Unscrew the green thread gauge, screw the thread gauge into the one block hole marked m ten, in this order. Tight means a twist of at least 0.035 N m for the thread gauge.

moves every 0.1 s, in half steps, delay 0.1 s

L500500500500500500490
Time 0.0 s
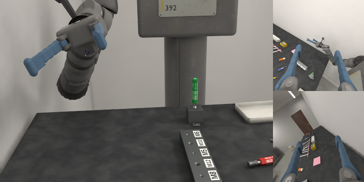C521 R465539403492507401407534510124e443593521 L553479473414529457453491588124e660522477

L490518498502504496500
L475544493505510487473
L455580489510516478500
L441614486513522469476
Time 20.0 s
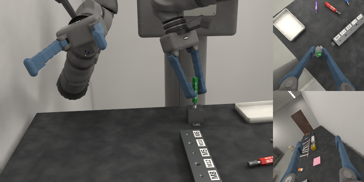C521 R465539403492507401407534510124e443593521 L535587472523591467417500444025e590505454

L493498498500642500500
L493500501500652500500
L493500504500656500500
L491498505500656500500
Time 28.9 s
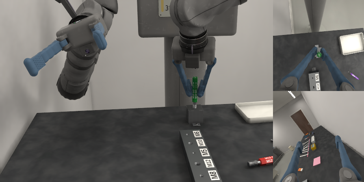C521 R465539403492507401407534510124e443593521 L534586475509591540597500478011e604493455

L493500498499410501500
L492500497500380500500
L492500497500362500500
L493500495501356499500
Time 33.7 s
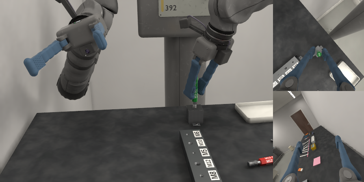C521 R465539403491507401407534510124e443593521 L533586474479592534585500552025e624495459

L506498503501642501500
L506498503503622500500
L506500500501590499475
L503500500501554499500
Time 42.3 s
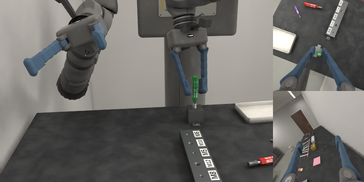C521 R465539403492507401407534510124e443593521 L534585472511591460404500473025e594501454

hold
hold
L499500499501526499500
L497500500501554499500
L496500498500590500500
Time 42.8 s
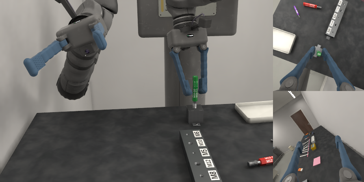C521 R465539403492507401407534510124e443593521 L534585471508591460402500482025e596500454

L494500500500616500500
L493500501500634500500
L494500505501642501500e650486525
L493500507501646501500e654486536
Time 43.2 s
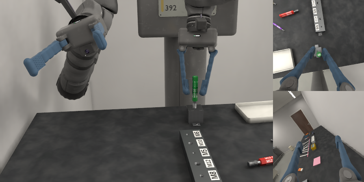C521 R465539403492507401407534510124e443593521 L533586471483592464410501545025e612498455

L494498508501646501500e644484542
L495498507500642503500e617480542
L495496507501636504500e582462539
L497498506501626504500e547456531
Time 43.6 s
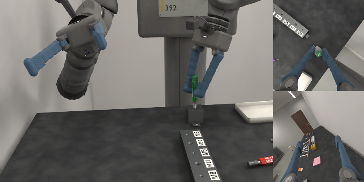C521 R465539403492507401407534510124e443593521 L533586473463592486466501594025e631494461

L497496503501618504500e520464519
L497496503501612504500
L500496503501610501500
L500498506501612501500
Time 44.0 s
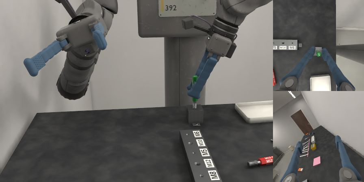C521 R465539403492507401407534510124e443593521 L533586473462592510526500597025e633490463

L501498507501618501500e464532476
L501498507501628501500e443534470
L504498507501628501500e429526470
L503498506501614501500e422510474
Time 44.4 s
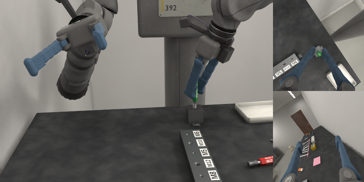C521 R465539403492507401407534510124e443593521 L533586474475592531578500562025e626494460

L503498506501588501475
L503498503501554501500
hold
hold
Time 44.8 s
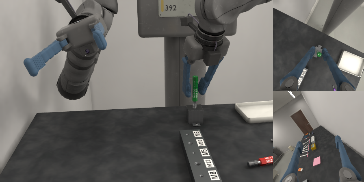C521 R465539403492507401407534510124e443593521 L533585475488591539596500529018e618494457

hold
hold
L500500500500488500500
L497500500500464500500
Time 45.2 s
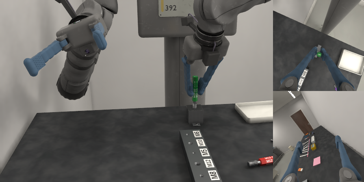C521 R465539403492507401407534510124e443593521 L533585475488591539596500529011e618494457

L496500498500432500500
L494500497500402500500
L496500496501382499500
L496500496501378499500e564480528
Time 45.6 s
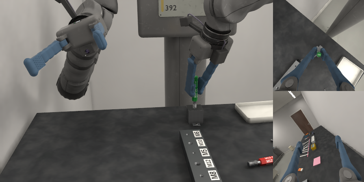C521 R465539403492507401407534510124e443593521 L533585474473592530575501566011e628495460

L497500494503378500500e550480525
L497500494503382500500e536486519
L499500496503384500500
L500500494503384500500
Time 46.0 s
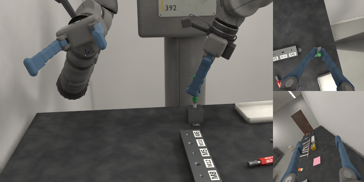C521 R465539403492507401407534510124e443593521 L532585473461592508522501598011e634492463

L500500494503382500500
L503502494501378501500
L503502494501370501500
L506502495501362501500e404524463
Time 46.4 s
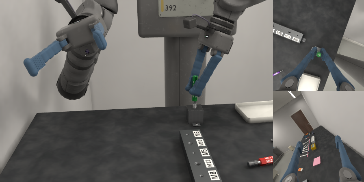C521 R465539403492507401407534510124e443593521 L532585472464592483460501592011e630494461

L506500495503356503500e374518460
L507500496500352503500e357514465
L509500498500352503500e350518472
L508500500499354501500e358522481
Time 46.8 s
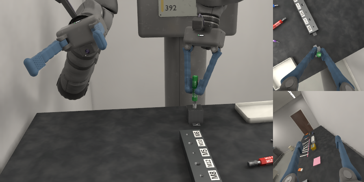C521 R465539403491507401407534510124e443593521 L533585471485591463408500539011e610496455

L507500502499370501500
L506500503499394501514
L504500504500430500500
hold
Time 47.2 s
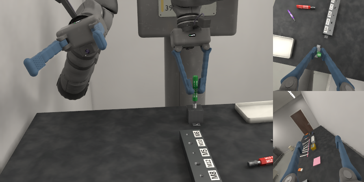C521 R465539403491507401407534510124e443593521 L534585471509591460402500479011e595500454

hold
hold
L500500500500498500500
L500500500500502500500
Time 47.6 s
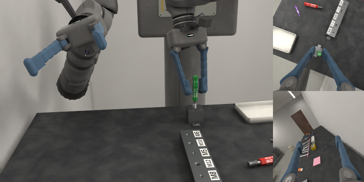C521 R465539403492507401407534510124e443593521 L534585472511591461404500472025e594500454

L499500499500522500500
L497500500500550500500
L496500498500586500500
L494500500500614500500
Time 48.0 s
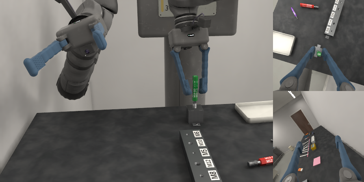C521 R465539403492507401407534510124e443593521 L534585471504591459400500492025e598499454

L493500501500634500500
L493500504501642501500e649486524
L494500505501646501500e654488533
L494500508501644501500e645486541
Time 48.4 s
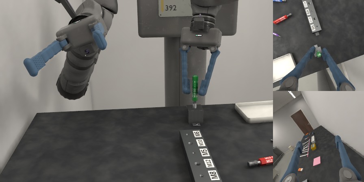C521 R465539403492507401407534510124e443593521 L533585472477592468420501560025e617496457

L495498507500640503500e620480542
L495498507501632504500e585464539
L497498506501624504500e551456532
L497496506501618504500e523462519
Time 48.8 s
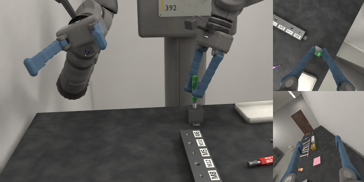C521 R465539403492507401407534510124e443593521 L533586473462592491479500598025e632492462

L497496503501612504500e505480509
L497496503501610501500e493500498
L500498503501612501500e481516488
L501498507501616501500e470534479
